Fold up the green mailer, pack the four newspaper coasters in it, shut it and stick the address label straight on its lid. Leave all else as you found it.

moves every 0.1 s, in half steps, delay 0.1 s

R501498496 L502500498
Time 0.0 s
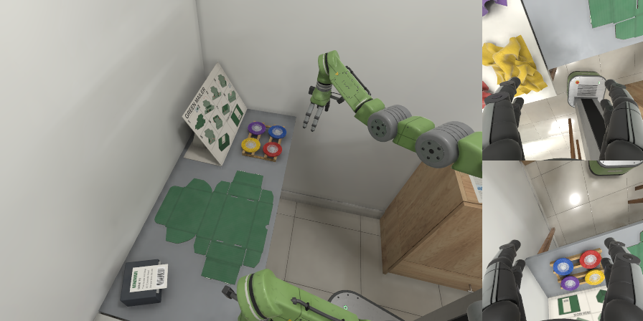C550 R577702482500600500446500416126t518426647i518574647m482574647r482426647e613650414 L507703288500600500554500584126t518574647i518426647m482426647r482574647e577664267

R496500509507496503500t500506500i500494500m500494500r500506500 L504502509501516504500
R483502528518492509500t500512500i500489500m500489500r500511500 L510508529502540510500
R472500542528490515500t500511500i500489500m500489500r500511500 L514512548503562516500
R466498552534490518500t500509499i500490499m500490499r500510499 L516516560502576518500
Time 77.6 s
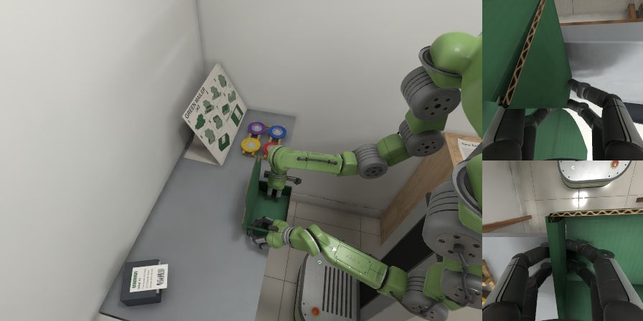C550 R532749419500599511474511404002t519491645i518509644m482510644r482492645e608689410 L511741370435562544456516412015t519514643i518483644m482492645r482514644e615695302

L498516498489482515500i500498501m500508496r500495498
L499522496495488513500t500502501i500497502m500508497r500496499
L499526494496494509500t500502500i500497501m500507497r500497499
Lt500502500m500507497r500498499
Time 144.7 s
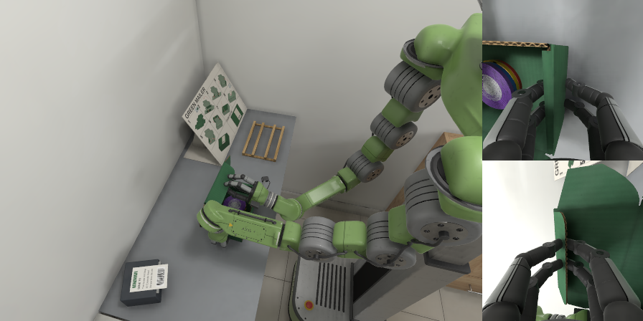C550 R486710403409474532476597508000t519494646i518507647m482507646r482494645e609699413 L481748370507597522471524407004t519509646i518490646m482489647r482508645e550679333

R502512502
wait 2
R510496500494502483500t500512494i500481490m500482491r500516492 L502496502t500490496i500517492m500520491r500481491
R518480498489502467500t500501499i500498499m500498499r500502499 L503496504t500499500i500502500m500502500r500498500
R518468498486500460500t500499500i500501500m500501500r500499500 L505496503t500501500i500499500m500499500r500501500
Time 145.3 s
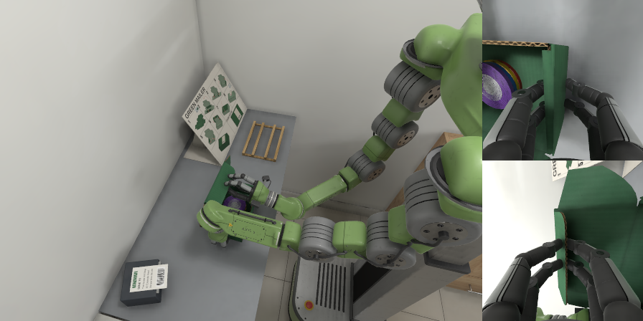C550 R487709403407482533483598506000t519494646i518508647m482507647r482494645e611699413 L481748370507597523471524407005t519510646i518489646m482489647r482509646e550679333

R510458500486500460500t500499500i500501500m500501500r500499500 L507494503t500501499i500499499m500499499r500501499
R502454500486500460500t500499500i500501500m500502500r500498500 L505492503t500502499i500499499m500499499r500501499
R500456498486500462500t500498500i500502500m500502500r500498500 L502490502t500502499i500498499m500498499r500501499
R516462491491498475500t500491499i500509499m500509499r500491500 L505482497500500502500t500508500i500492500m500492500r500508500
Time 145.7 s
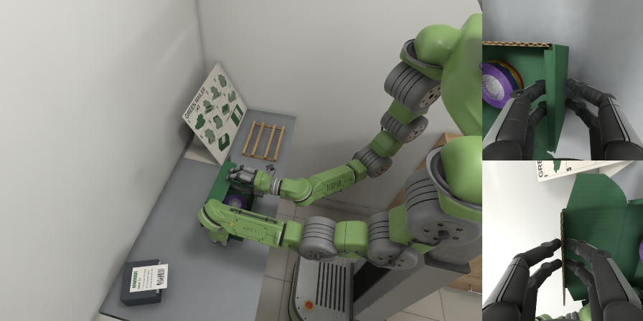C550 R488702403406509534509600497002t519492646i518510647m482509647r482492645e616696416 L482747370507597523471524407009t519512646i518487646m482487647r482511646e551679333

R534470485t500486500i500513499m500513499r500486501 L511472494503502504500t500511501i500489501m500489500r500515501
R539480490497498496500t500487501i500513500m500513500r500487501 L519456492505506505500r500512501
R533488503493496495500t500492501r500491501 L520444488509510506500
R526498527480486490500i500504500 L512444481520520508500t500502500i500498500
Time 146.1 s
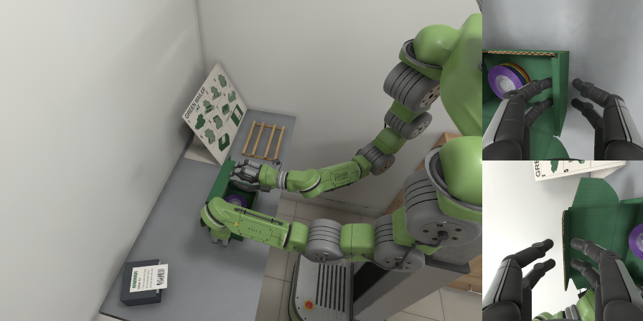C550 R494696401408523531521597492028t519478647i518522647m482522646r482478646e619694417 L484740369504597525468525409030t519523647i518477647m482477647r482524646e555680332

R523500551464478485500 L503454477530530506500
R520500559458476482500 L499460474532536506500
R520498557460476482500 L493466475529536511500
R519498551462476481500 L491472473525532513500
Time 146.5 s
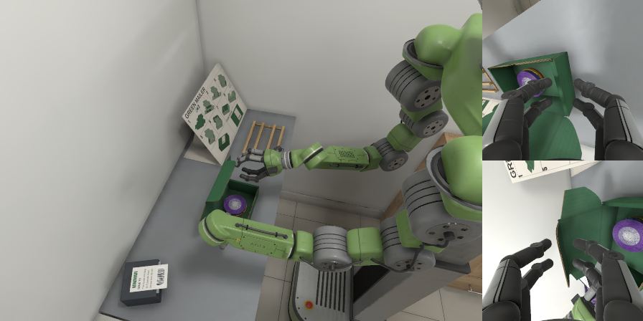C550 R499697411408539509535589472033t519476647i518524647m482525647r482476647e629691419 L484730365506590543447540425032t519524646i518476647m482475647r482525646e557679326

R518498549462476481500 L491476473523530514500
R516498548462476481500 L491476475523532514500
R515500552459472478500 L484472471528540519500
R516504560453468469500 L469460459539558529500
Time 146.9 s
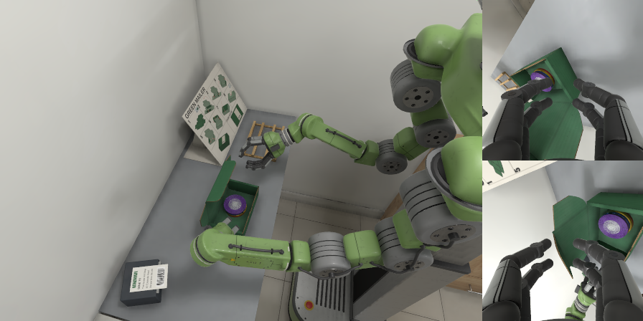C550 R502697422416550480553573456033t519476647i518524647m482525647r482476647e628688413 L482724359509581558426544449032t519524646i518476647m482475647r482525646e554678322

R509506564449466461500 L459452459544568536500
R489512557456474456500 L457448478536560538500
R467516550464482452500 L457450501526546538500
R452520546467488449500 L453448518521532541500
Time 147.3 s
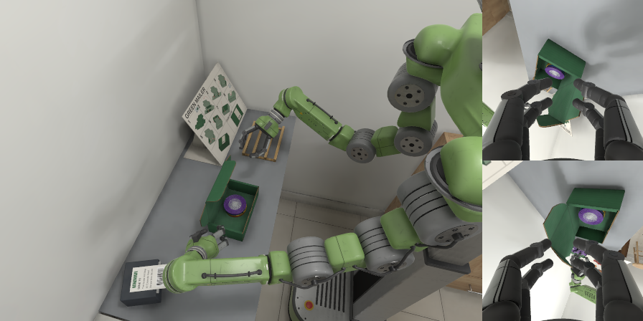C550 R503699432435557449576543451033t519476647i518524647m482525647r482476647e606684423 L474715353519567572406533494032t519524646i518476647m482475647r482525646e540671316

R448518543472492455500 L452450524518522539500
R455514532479496466500 L460462522513514532500
R471510518487500476500 L473474516509506523500
R489504504 L489488506504502511500
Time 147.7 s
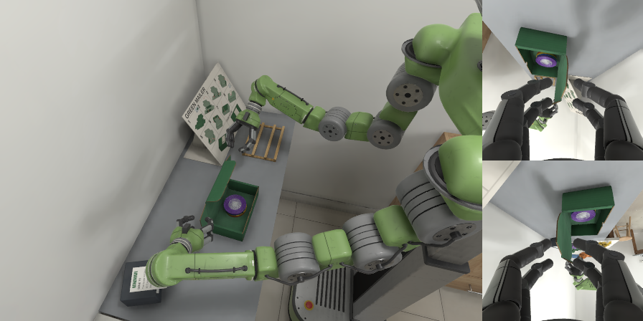C550 R493703441459561432587505451033t519476647i518524647m482525647r482476647e583673440 L464705358516562577401505516032t519524646i518476647m482475647r482525646e531667316

R500500498
L504498497
hold
hold
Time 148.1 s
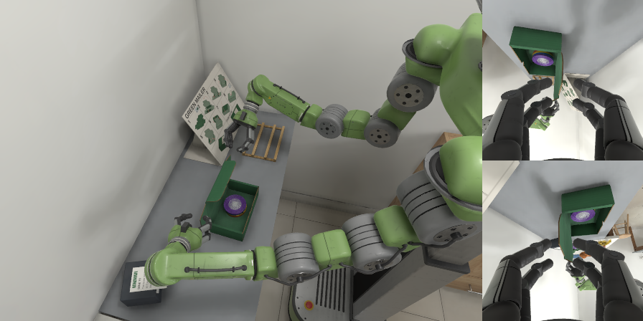C550 R491704441461561431587500451033t519476647i518524647m482525647r482476647e580671441 L462704359513562578401500517032t519524646i518476647m482475647r482525646e531667316

hold
R491516484t500502500i500498500m500498500r500502500 L506514521500498502500t500499500i500502500m500502500r500499500
R483530465t500506500i500495500m500495500r500505500 L512530540t500495500i500505500m500506500r500496500
R481534459500498502500m500495500 L515536546500498502500i500505500
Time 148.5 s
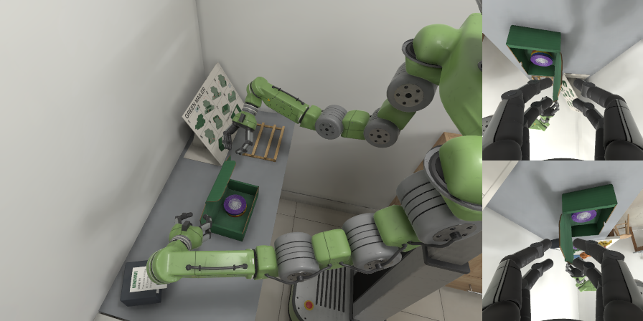C550 R490705440461561431587500451032t519476647i518524647m482524647r482476647e579672441 L462705361513561578401500516032t519524646i518476647m482476647r482525646e531668317

R485530464t500506500i500495500m500495500r500505500 L514530540t500495500i500505500m500506500r500496500
R488524472502500502500t500506500i500495500m500495500r500505500 L510522531500500502500t500495500i500506500m500506500r500496500
R492516481t500505500i500495500m500495500r500505500 L506514521t500495500i500505500m500506500r500496500
R498506490t500506500i500495500m500495500r500505500 Lt500495500i500506500m500506500r500496500
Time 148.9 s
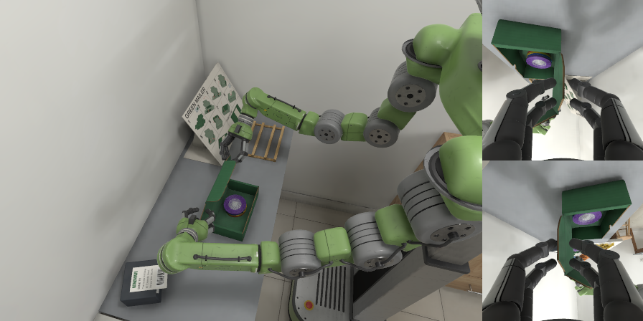C550 R486712433461562431588501452019t519484647i518518647m482519647r482482647e578675438 L464712369512561578401499516020t519518646i518482647m482483647r482520646e534672320

R502502498t500505500i500495500m500494500r500505500 L505500503t500495500i500506500m500506500r500496500
Rt500506500i500495500m500494500r500505500 Lt500495500i500506499m500506499r500496500
Rt500501500i500495500m500494500r500505500 Lt500495500i500506499m500507499r500496500
Ri500495500m500494500r500505500 L502500500t500495500i500505500m500503499r500496500
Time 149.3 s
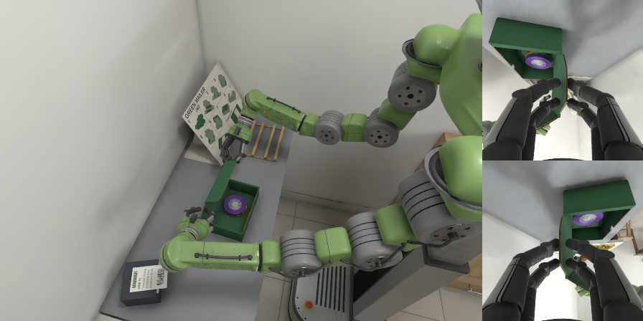C550 R485713431461562432587501452006t519490647i518513647m482512647r482488647e578675437 L465713371512561578401498516006t519511646i518489647m482489647r482516646e535673321

Ri500495500m500499500r500505500 Lt500501500i500504500m500501500r500496500
Ri500495500m500501499r500505500 Li500504500r500495500
R504500499500502500500t500506497i500494497m500492496r500506497 L504500499500496500500i500499500
R509500494500520502500t500514494i500484491m500480491r500516491 L510500498500480502500r500495500
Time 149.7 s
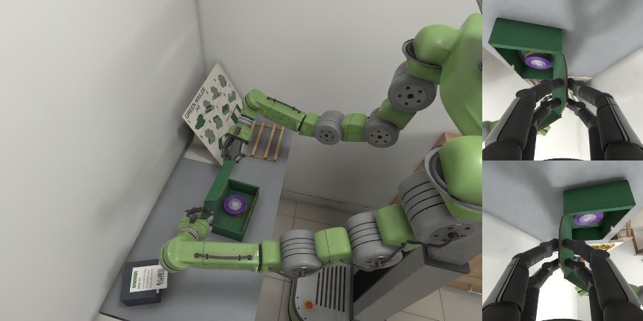C550 R485713431461562432587502452002t519489647i518507647m482510647r482492647e578675437 L465713371511561578401498516002t519511647i518494647m482490647r482511646e535673321

R516502491500540502500t500520489i500475484m500471484r500525484 L520500498500460502500i500498500r500495500
R525502483498562502500t500520490i500475485m500471484r500526484 L532500498502438502500t500498499i500502499m500502499r500499499
R530502478498578502500 L537500501504422501500t500490496i500513494m500513494r500490495
R529504472499586504500 L538500507505416503500t500483492i500523488m500524488r500480489
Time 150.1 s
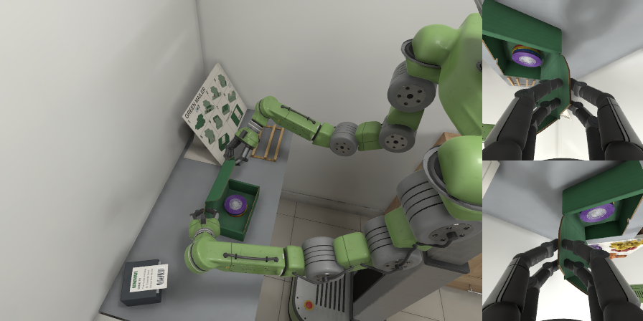C550 R488714430439561449565502424000t519492646i518505645m482507646r482494646e592682429 L468714370483561577402497480003t519513647i518493646m482490647r482507646e551683321

R521504471497586505500 L533502512505416503500t500478488i500526484m500530482r500474484
R513506473497578507500t500519490 L528502515507420503500i500523486m500529483r500475485
R509506474498572509500 L524504518507426505500t500479489
R507506474496568509500 L520504518509432504500m500528484
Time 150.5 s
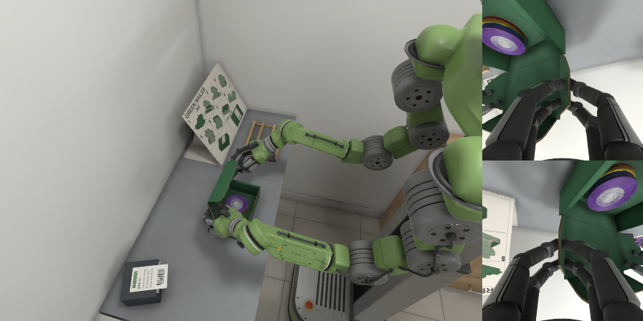C550 R492714425419559492511503401000t519492646i518505645m482507646r482494646e616686416 L474714371441559555430497428000t518511646i518498644m482492646r482506645e582692322

R503506473496566509500 L518504521511434504500
R501506475496558511500 L518504519510442508500
R504508479499544515500 L517506515509456514500
R509510484504528520500 L518508509510474518500
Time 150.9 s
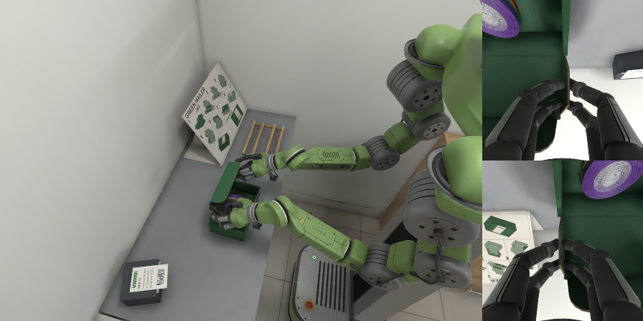C550 R493714421420554524471500404000t519492646i518505645m482507646r482494646e619686416 L477715374421554530465500406000t518511646i518498644m482493646r482506645e593692320

R515514485507512525500 L523512502511488522500
R522518487506502527500 L526516497511496526500
R524520489506500527500 L526518497512500528500
R522524489508500527500 L524522495512502528500
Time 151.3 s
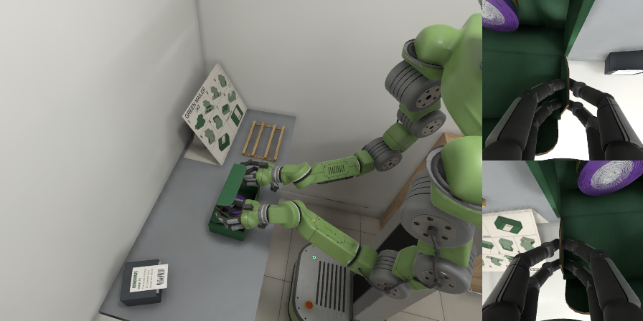C550 R496717419416539536460498409000t519492646i518505645m482506646r482493646e623689418 L480717374411539522477502403000t518511646i518498644m482493646r482506646e599694315

R518526490510500529500 L522524496510502529500
R519528492510498529500 L520526496509500527500
R517530492509498527500 L518528496509502527500
R515530493509496525500 L516530497508502527500
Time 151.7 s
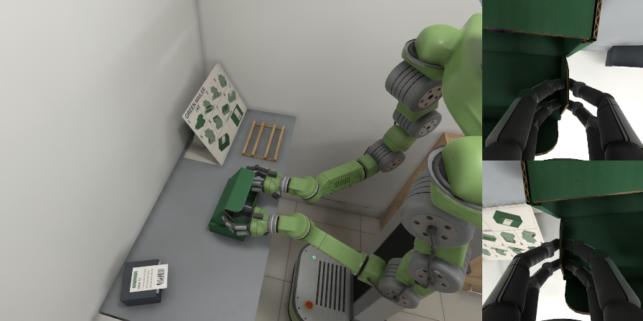C550 R501721418409516539460496408000t519492646i518505645m482506646r482494646e627693420 L485721372404516525476505403000t518510646i518497645m482493646r482506645e604697311

R513530493509496523500 L514530497507504523500
R511528496508498519500 L510528498506504519500
R505520497504498511500 L506520499504502511500
L502512502501502504500i500525485m500526485
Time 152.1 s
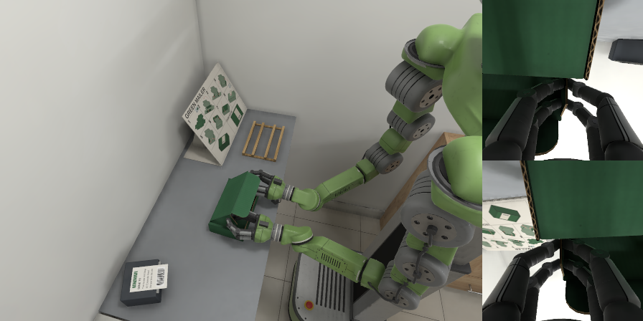C550 R503725417407498538462495407000t519492646i518505646m482506646r482493646e627696420 L488725371404498527473505404000t518510646i518497645m482494646r482506645e605699310

L500508502
hold
Lt500484493i500521488m500521489r500479489
L500506500t500494497i500508496m500508496r500491496
L500506498t500501500i500499500m500499500r500500501
Li500499500m500499500r500501500
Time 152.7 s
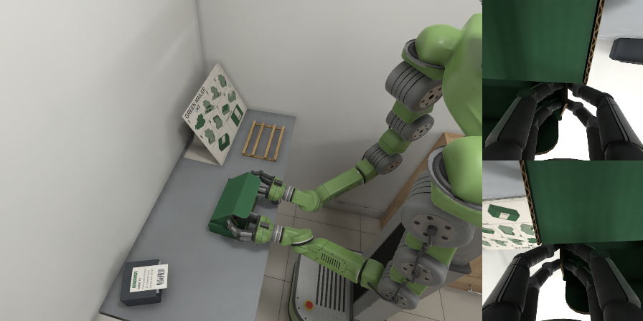C550 R504725417407496537463495407000t519492646i518505646m482506646r482493646e627697420 L488725371404496528472505404000t518510646i518496645m482493646r482507646e605699310

L500506498t500502500i500499500m500499500r500502500
Ri500476485m500473483r500525485 L501506496t500502499i500499499m500499499r500502499
L507504493498500498500t500505500i500494500m500494500r500505500
L522502487493500497500t500505500i500488500m500491500r500507500
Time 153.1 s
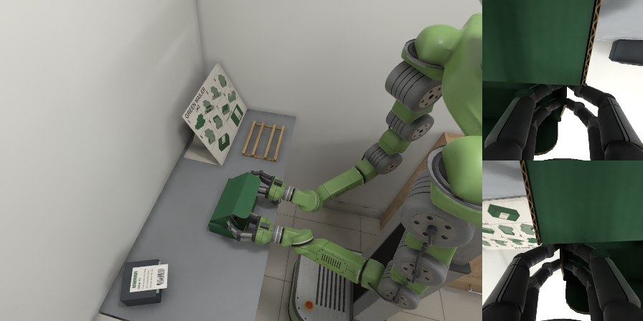C550 R504725417407496537463495407000t519492646i518505646m482506646r482494645e627697420 L488726371404497528472505404003t518513646i518494646m482491646r482509646e605699310

L537504482489498498500t500503500i500488500
L545504479491498496500t500501500i500493500m500496500
L540502476496496493500i500498501r500502501
L521498463498492492500
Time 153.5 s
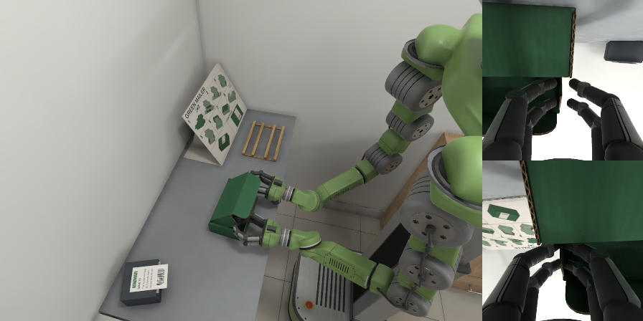C550 R503725417407496537463495407000t519492646i518505646m482506645r482493645e627697420 L495727367404501527473500404019t518517646i518482646m482483646r482516646e610697305

L500494449498486492500
L492486451498482488500
L497476464497484484500
L506452480496490478500
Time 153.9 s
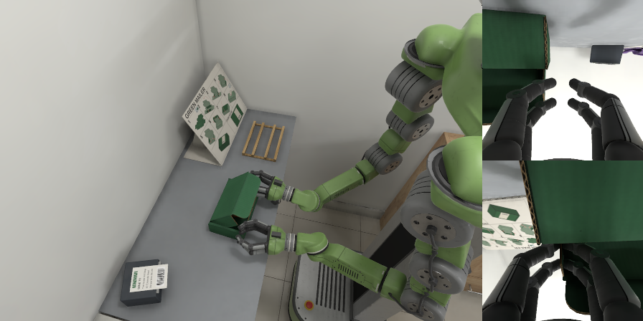C550 R503725417407496537463495407000t519492646i518505646m482506645r482493645e627697420 L497726358402509518482500402019t518517646i518482647m482483646r482517647e616695302

L513426491495494475500
L515420501494502471500
L512430508496512470500
L505446534496524470500
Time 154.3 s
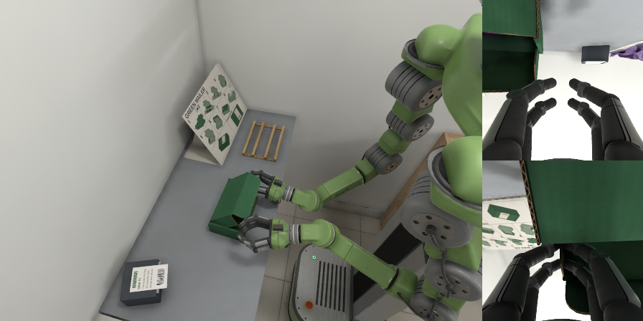C550 R503725417407496537463495407000t519492646i518505646m482506645r482493645e627697420 L499715355404524513487500401019t518517646i518482647m482483646r482517647e619691299

Rr500525487e500502500 L502462569492536473500e472492534
L501476596491538477500
L503488606494530483500
Rt500519489r500526485 L505498605498518490500
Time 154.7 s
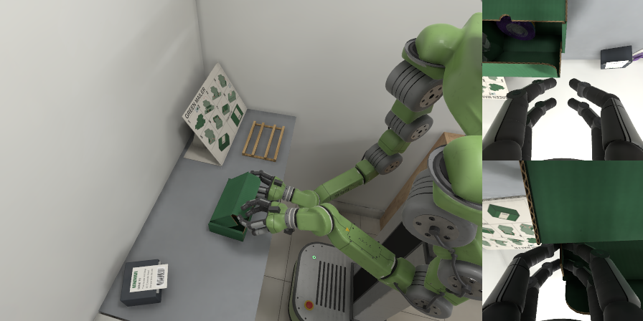C550 R503725417407496537463495407000t519492646i518505646m482506645r482493645e627697420 L501704368417546531465499406019t518517646i518483647m482483646r482517647e614689304

L508506598499508494500
L508514572
L506518540
L501520514
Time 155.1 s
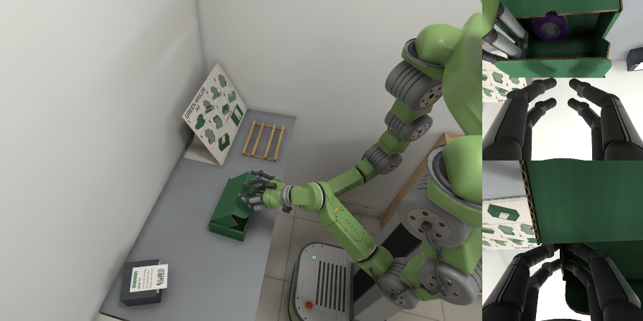C550 R503725417407496537463495407000t519492646i518505646m482506645r482493645e627697420 L502704387421550537458500409019t518517646i518483647m482483646r482517647e602692309

L501520504
L500516500
Rr500525486
hold
